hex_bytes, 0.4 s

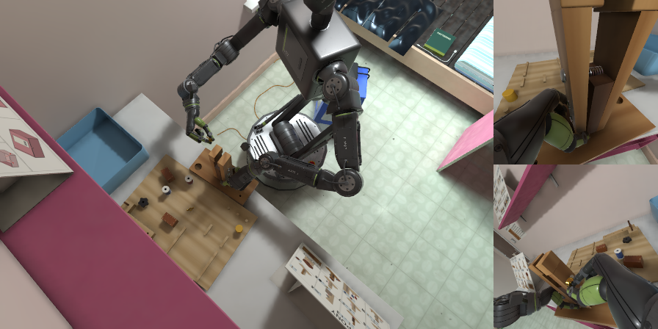R -134 1073 513, 76 32 -57, -60 2 -80, 0, tips 18 38 125, 17 52 126, 6 44 65, -10 42 57, -22 42 52. L -71 1221 416, -46 82 34, 59 0 81, 27, tips 20 -19 124, 17 -77 125, 7 -45 63, -10 -42 56, -22 -42 51. Base. Camera 1261, 1 93 36, 100 -1 0

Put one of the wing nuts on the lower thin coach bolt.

75B9FE9328AE8AB7ACFFF8008008008008008008008008008008008008008008008008017F97F480D808DFE800800800800800800800800800800800800800800800800800800
